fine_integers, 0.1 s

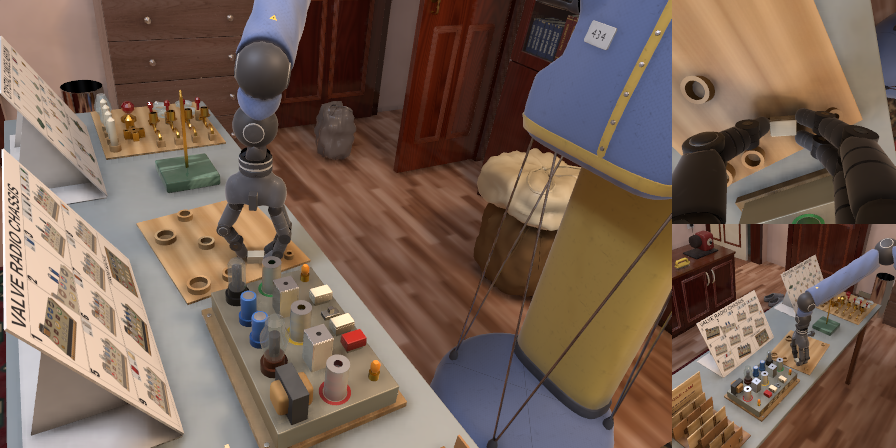R 807 -169 31, 0 0 -100, -89 45 0, 30, tips 0 -29 177, 15 23 178, -15 26 179. Base. Camera 1089 617 651, -42 -72 -55, -89 46 8
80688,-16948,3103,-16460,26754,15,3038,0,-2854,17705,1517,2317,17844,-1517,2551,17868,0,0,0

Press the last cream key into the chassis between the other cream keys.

80672,-16933,3090,-16462,26754,14,1460,0,-2051,17504,1517,2062,17753,-1517,2034,17693,3,-7,2
